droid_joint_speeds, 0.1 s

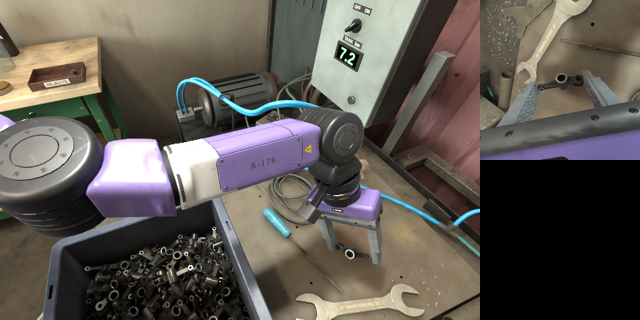R joints 90 79 -86 48 56 -74 -27, 542 -742 896, -11 -42 -90, 16 89 -44, 70. Torso joints 413. Camera 267 -625 1366, 64 28 -72, 39 -92 -1

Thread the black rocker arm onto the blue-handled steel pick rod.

[0.04, -0.04, 0.11, 0.01, -0.12, -0.09, 0.65, 0.50, 0.000]
